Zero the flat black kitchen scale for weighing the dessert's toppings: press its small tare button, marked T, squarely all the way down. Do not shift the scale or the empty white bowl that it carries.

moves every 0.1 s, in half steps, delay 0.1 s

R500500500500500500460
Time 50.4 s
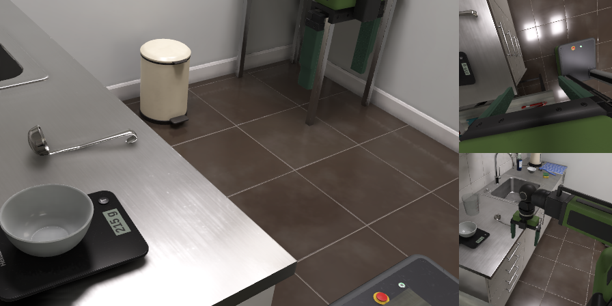C534 R548597456500600500580500560110e571530467

R490500498500502500460
R472500492500502500460
R446500486498504502460
R420500478498506504460
R398500471498510504460
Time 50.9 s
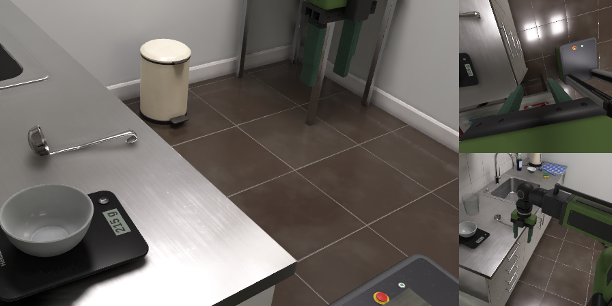C534 R541597454499600499581501559047e565530465

R380500467498512504460
R370500465498512506467
R364500463496512506500
R364500463496512506500
R364498463496512506500
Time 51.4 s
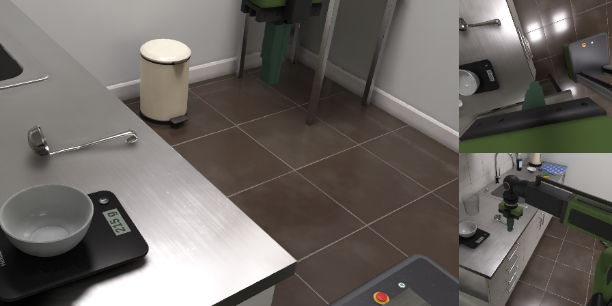C534 R517597447497600498585504552000e542530459

R362498463498512506500
R362498463498512506500
R362498463496512506500
R362498463496512506500
R364498465496512506500
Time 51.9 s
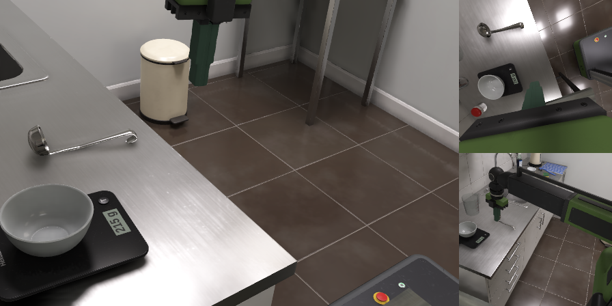C534 R489597440493600497589508545000e517530452

R364498465498512506500
R374498467498510506500
R386498471498510506500
R408498478498508506500
R428498482498506504500
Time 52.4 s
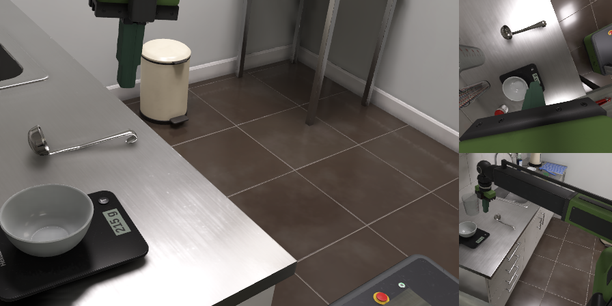C534 R464597434490599496592511538000e495530446

R452498488498504504500
hold
hold
hold
hold
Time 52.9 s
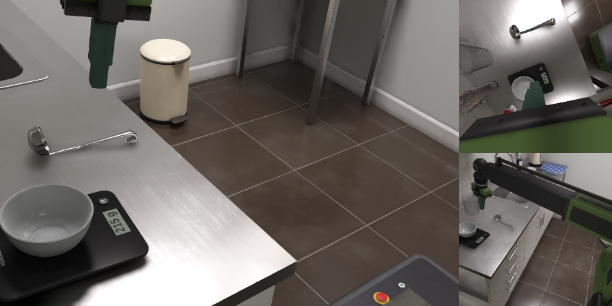C534 R459597432488599495592513536000e491530445

hold
R500506500e500506500
R500516500e498518500
R500532500e498532500
R500546500e498546500
R500560500e498554500
R500570500e494560498
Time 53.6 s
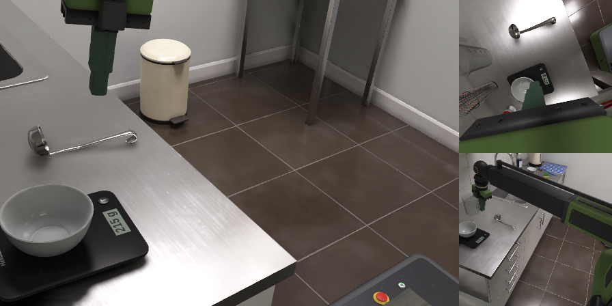C534 R459603432488599495592513536000e491537445

R500574500e494560498
R498574500e496562500
R498574502e496562500
R500574502e498562500
R500574502e500562500
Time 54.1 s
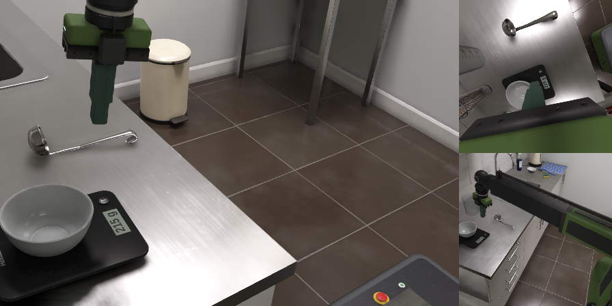C534 R459614432489599496592512536000e490549445

R500576500e500562500
R500574500e498562500
R500572500e500562500
R500574500e500562500
R500574500e498562500
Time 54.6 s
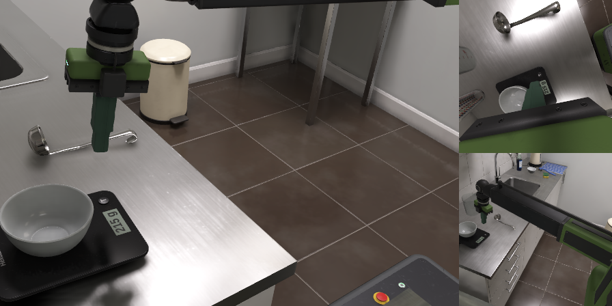C534 R459627433489599496592512536000e490562445

R500574500e498562500
R500574500e498562500
R500574500e498562500
R500570500e500562500
R500562500e502562502
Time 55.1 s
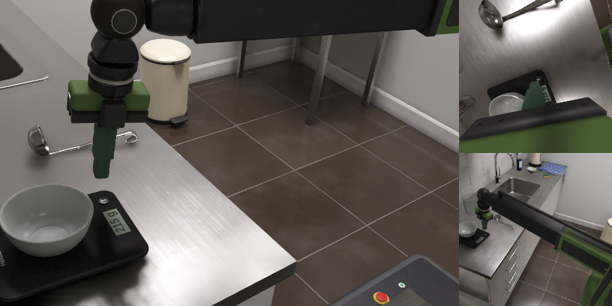C534 R459639432489599496592512536000e490574445

R500548500e502548502
R500530500e502530502
hold
hold
hold
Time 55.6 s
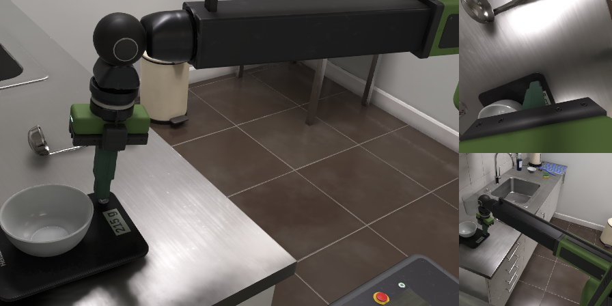C534 R459647432488599495592513536000e491580445

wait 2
R500502502
R500504502
R500506500
R500508500
R500510500
R500512500
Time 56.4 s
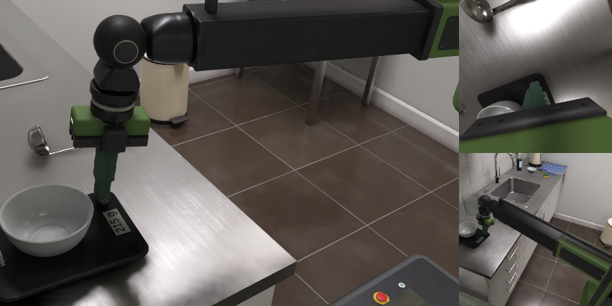C534 R459648432488599495592513536000e491582445

R500512500
R500512500
R500510500
R500508500
hold
